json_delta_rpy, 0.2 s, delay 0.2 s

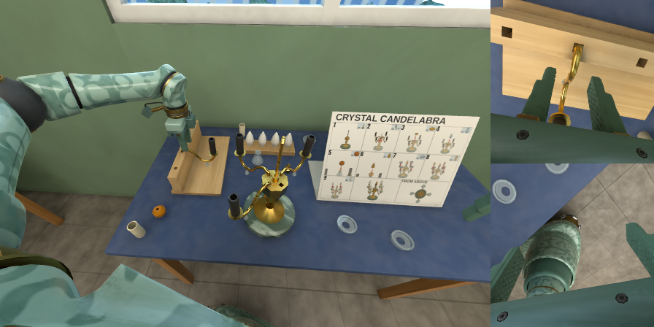R 408 -341 280, 0 0 -100, -20 -98 0, 110. L 520 388 142, -1 3 -100, 95 31 0, 35. Base. Head 21 48. Camera 150 28 564, 63 24 -74, 36 -93 0

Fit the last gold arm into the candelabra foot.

{"left": {"position": {"x": 0.2, "y": 0.3, "z": -6.4}}}
